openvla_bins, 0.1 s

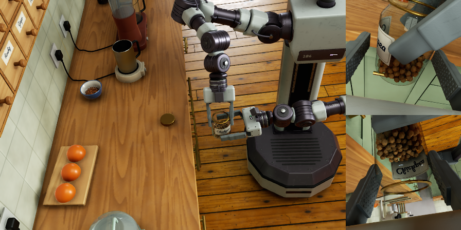R 179 33 1331, 10 96 24, 99 -7 -12, 69. L 183 47 1352, -97 19 14, -5 -74 67, 94. Camera 1118, -13 -66 -74

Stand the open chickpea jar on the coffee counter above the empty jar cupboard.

110 130 129 128 129 129 146 128 128 128 128 128 128 255
